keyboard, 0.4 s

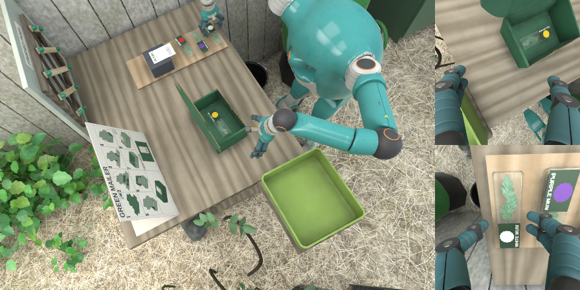R -155 1200 1139, 1 100 0, -88 1 -47, 61, tips 0 -40 146, 12 38 147, -12 38 147. L 23 1070 481, -38 91 19, -1 -21 98, 126, tips 0 76 145, 12 -74 146, -12 -74 146. Base. Camera 1254, -10 92 39, 99 11 0

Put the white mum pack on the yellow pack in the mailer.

R> f24
